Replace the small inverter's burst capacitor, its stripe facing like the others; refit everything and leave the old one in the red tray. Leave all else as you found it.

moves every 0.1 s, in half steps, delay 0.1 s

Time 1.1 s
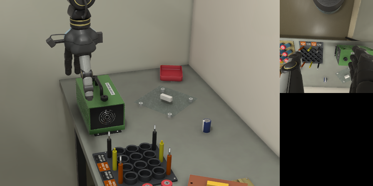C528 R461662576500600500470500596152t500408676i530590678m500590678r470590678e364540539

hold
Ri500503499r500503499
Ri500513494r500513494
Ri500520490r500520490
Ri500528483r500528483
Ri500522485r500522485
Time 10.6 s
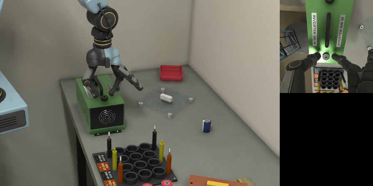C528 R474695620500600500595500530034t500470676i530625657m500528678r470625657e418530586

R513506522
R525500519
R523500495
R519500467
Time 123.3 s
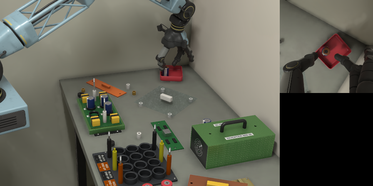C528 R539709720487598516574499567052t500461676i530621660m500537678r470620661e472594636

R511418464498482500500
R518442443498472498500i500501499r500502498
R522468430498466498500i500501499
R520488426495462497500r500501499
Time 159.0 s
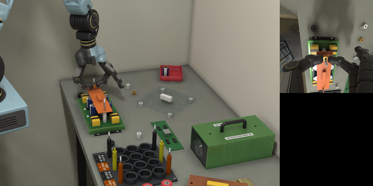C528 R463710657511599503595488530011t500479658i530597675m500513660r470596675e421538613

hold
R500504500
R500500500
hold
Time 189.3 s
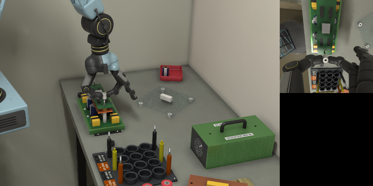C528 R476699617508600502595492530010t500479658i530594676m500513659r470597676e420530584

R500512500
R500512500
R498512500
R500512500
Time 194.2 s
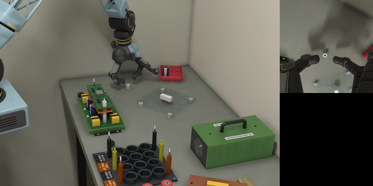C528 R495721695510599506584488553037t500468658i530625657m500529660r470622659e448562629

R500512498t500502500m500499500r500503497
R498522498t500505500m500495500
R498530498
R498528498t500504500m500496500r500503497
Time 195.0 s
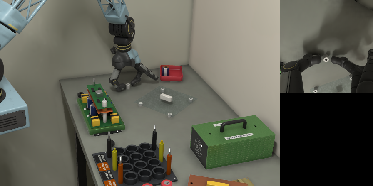C528 R495728694510599506584488553025t500474658i530625657m500522660r470621660e450565632

R500500498t500504500m500496501
Rt500504500m500495500
Rt500504500m500495500
Rt500504500m500495500
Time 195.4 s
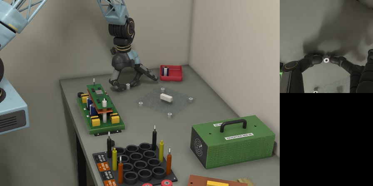C528 R495729694510599506584488553016t500478658i530625657m500517660r470621660e450566633

Rt500499500m500499500
Rt500502498i500498502m500496497r500503498
Rt500504497i500493506m500492495r500499501
Rt500507496m500489494r500494505
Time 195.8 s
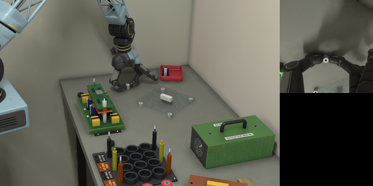C528 R495729694510599506584488553014t500478658i530625657m500515660r470621660e450566633

R500498500i500492506m500490495r500492506
R500494500t500507497i500492506m500490495r500491507
R500482500i500492506r500492505
R498470498i500492505r500492505
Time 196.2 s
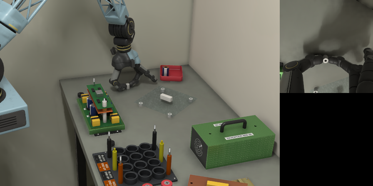C528 R495728694510599506584488553011t500480657i530614665m500514659r470613666e450565632

R488450488500502500500i500492505r500492505
R478434475500504500500i500492505r500492505
R461428457500508500500i500492505r500492504e458436450
R449432443500512500500i500492505r500495503
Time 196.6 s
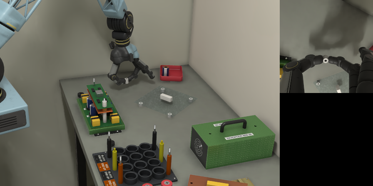C528 R492717691511599506585487552011t500480658i530605671m500514659r470603673e443556625

R441440432500514500500i500494503r500496502
R441444428500514500500r500496502
R439446428498514502500r500498501
R439448430498514502500i500498501r500498501
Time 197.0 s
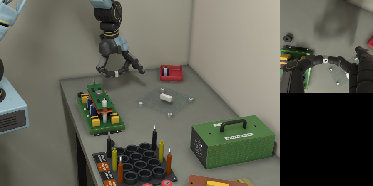C528 R482707680512599506588487545011t500480658i530598675m500514659r470599675e434545617

R439448432498514502500
R442450434498514500500
R447456439498512502500
R456466450498510502500
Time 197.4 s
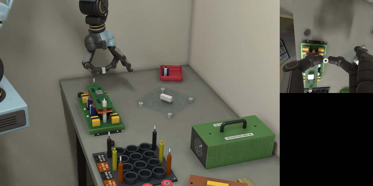C528 R469695664512599505593487535011t500480658i530596676m500514659r470597676e417533603

R470484464498508502500
R480500477498506500500
hold
R497502496
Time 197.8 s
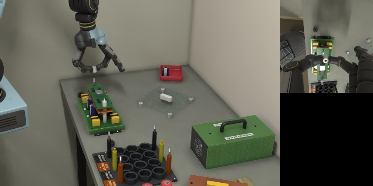C528 R463692658512599504594488530011t500480658i530596676m500514659r470597676e413531599

R500500498
hold
hold
hold
hold
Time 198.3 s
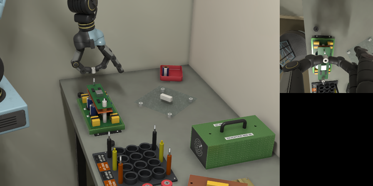C528 R463692657512599503595488530011t500480658i530596676m500514659r470597676e412531599

R500502500500500502500
R500508500
R502512502501500504500
R502512502499500504500
R502512500
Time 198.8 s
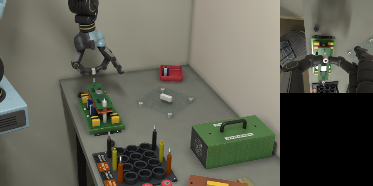C528 R463694658510599503595489530011t500480658i530596676m500514659r470597676e414531600

R500512500499500504500
R500510500499500504500
R502510502499500506500
R500510500
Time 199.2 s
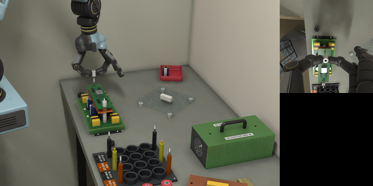C528 R463696658508600502595492530011t500480658i530596676m500514659r470597676e417533602

R500512498
R498512498
R498512500
R500512500
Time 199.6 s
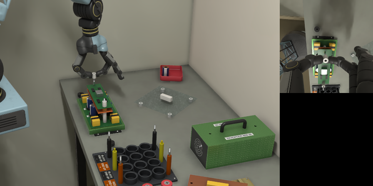C528 R463699658506600502595494530011t500480658i530596676m500514659r470597676e420534603

R500512500
R500512500
R500512500
R500512500
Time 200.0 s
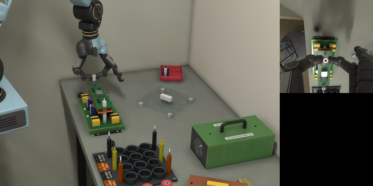C528 R463701658506600502595494530011t500480658i530596676m500514659r470597676e421535605

R500512498
R500512500
R500512500
R502512500
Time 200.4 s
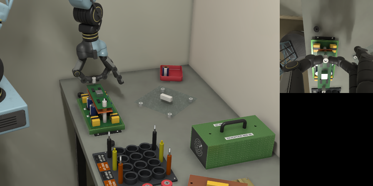C528 R463703658506600502595494530011t500480658i530596676m500514659r470597676e422536606

R500512498
R500512500
R500512500
hold
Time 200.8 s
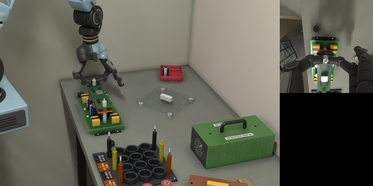C528 R463706657506600502595494530011t500480658i530596676m500514659r470597676e424537608

hold
hold
hold
Rt500504498m500494498
R500498500t500501500m500499500
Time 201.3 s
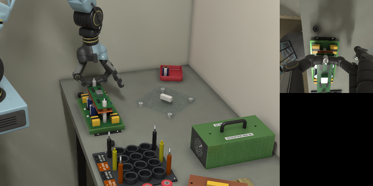C528 R463707658506600502595494530011t500480657i530596676m500514659r470597676e424537609

Rt500499500m500501500
hold
Rt500499499m500500499
Rt500499499m500501499
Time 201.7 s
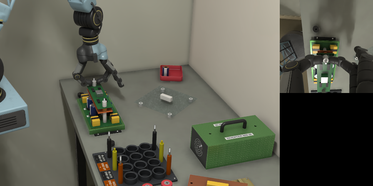C528 R463707658506600502595494530014t500478658i530596676m500516660r470597676e424537608

R500498500t500495500m500504500
R500494500t500493501i500514492m500509500r500513492
R500486500t500495501i500517490m500507501r500517490
R500476500t500499500i500516490r500516490
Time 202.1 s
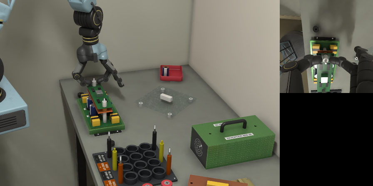C528 R463706658506600502595494530024t500474658i530602673m500521659r470603673e423537608

R500464500t500501500i500516489r500516489
R500460498i500513490r500512491
R500470500i500510492r500509493
hold
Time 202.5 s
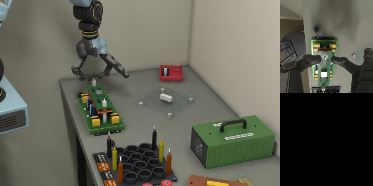C528 R463699658506600502595494530026t500474658i530621660m500523660r470622660e419534603

Ri500505496r500502498
hold
R500500498i500502498r500502498
Rr500503497
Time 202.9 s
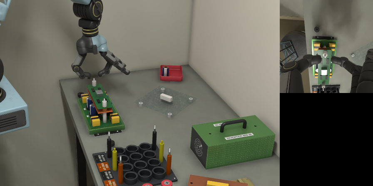C528 R463698658506600502595494530026t500474658i530624657m500523660r470622659e419534603

hold
Rt500493508m500508507
Rt500473519m500528518
Rt500452520m500552519
Rt500443511m500556510
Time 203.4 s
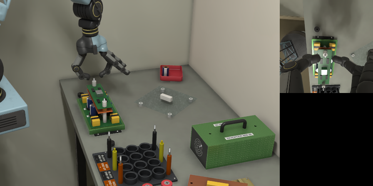C528 R463698658506600502595494530058t500460671i530625657m500541673r470622659e419534603

Rt500461502
Rt500477497m500519497
Rt500490497
Rt500494498
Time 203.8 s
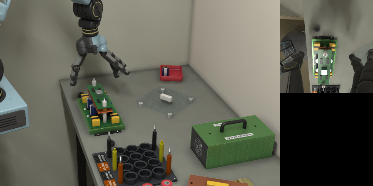C528 R463698658506600502595494530152t500413678i530625657m500588679r470622659e419534603

R500498500t500499499m500499500r500503497
R500484500t500504499m500495500
R500466500t500507500m500491500
R500436498t500509499m500490499r500503497
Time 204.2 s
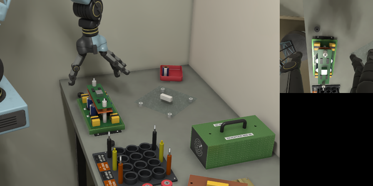C528 R463697658506600502595494530151t500412676i530625657m500586679r470622660e417532601

R505416495500498500500t500510499m500490499
R528412482500490500500t500509500m500490500
R554426466498480502500t500508500m500490500
R580454450498470502500t500507500m500489500
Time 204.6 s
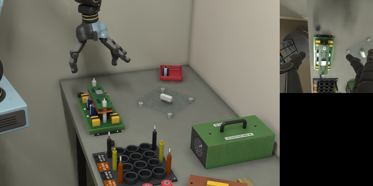C528 R465683656506600503594493533130t500422676i530625657m500575678r470621660e410528593

R594476440498466502500t500506500m500489500
R598494435498464502500t500507499m500489500
R600500435498464502500t500507499m500489500
R600504435498464500500t500508500m500488500
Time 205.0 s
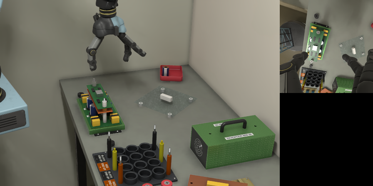C528 R482676645504600503585495553109t500429676i530625657m500562678r470621660e414528587

R600504435498464500500t500509500m500488500e559518477
R600504435498464500500t500509500m500488500
R600504435498464500500t500509500m500488500
R598504435498464500500t500509500m500488500
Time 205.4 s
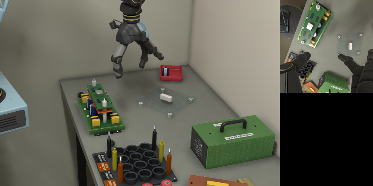C528 R501677632502600503569497573086t500438676i530625657m500547678r470621660e425532583

R598504437496464501500t500509500m500488500
R600504435496464501500t500509500m500488500
R600504437498462500500t500510500m500495500
R598504435498462498500t500511500m500495500
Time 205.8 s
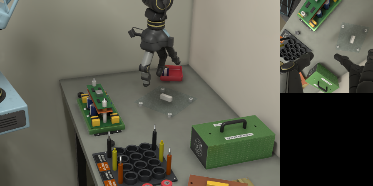C528 R524678617500600501545499589059t500449676i530625657m500532678r470621660e441539577

R598504435498464498500t500512500
R598504435498464498500t500512500
R600504437498464500500t500512500
R600504435498464498500t500501499m500496499
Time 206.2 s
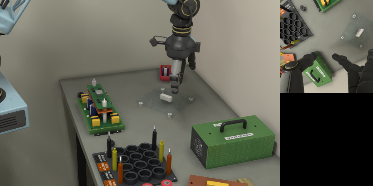C528 R543679604499600500521500598044t500462676i530625657m500529678r470621660e454546570

R600504437498464498500t500504499i500496504m500491498r500501499
R598504435498464498500t500503500i500500499m500500501r500504496
R598508435498464498500i500501499m500503501r500504496
R598514437496464499500t500501500i500502498m500504501
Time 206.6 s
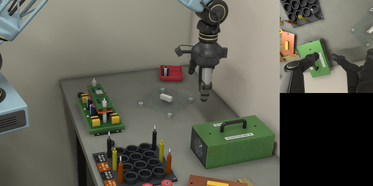C528 R563679590499600499495501600035t500467676i530623659m500525678r470620661e466556564

R595520442498466498500t500503500m500502500r500503497
R580532450498470498500
R561542459497478496500t500502500r500503497
R535544477497486496500r500503497
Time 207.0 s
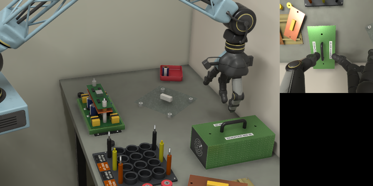C528 R579683580500600497475502597036t500469676i530625657m500528678r470619662e475566559

R515536492r500503497
R502522498r500507494
R498508500
Rr500508493
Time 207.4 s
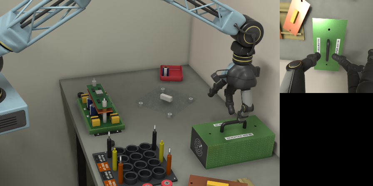C528 R583691577501600496469504595035t500469676i530625657m500528678r470618663e480572558

Rr500503497
hold
hold
R500516500t500503500m500496500
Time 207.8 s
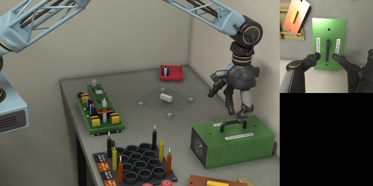C528 R583691577501600496469504595035t500469676i530625657m500528678r470624657e479572558

R500532500t500505500m500495500
R500544500m500495500
R500540500t500504500m500495500
R498532500t500504500m500495500
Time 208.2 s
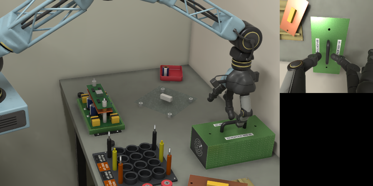C528 R584697577501600496469504595026t500474676i530625657m500523678r470625657e482575558

R498524500t500504500m500495500
R500512502t500504500m500495500
Rt500504500m500495500
Rt500504500m500495500
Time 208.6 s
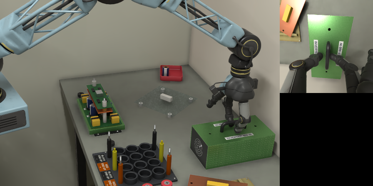C528 R583701577501600496469504595016t500478676i530625657m500517678r470625657e483576558

Rt500504500m500495500
Rt500504500m500495500
Rt500504500m500495500
Rt500504500m500495500
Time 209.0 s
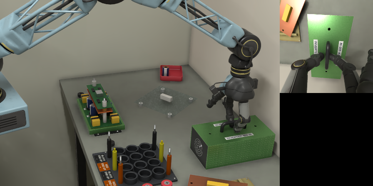C528 R583701577501600496469504595006t500482676i530625657m500512678r470625657e483576558

Rt500504500m500495499
Rt500504500m500500499
Rt500504500
Rt500504500
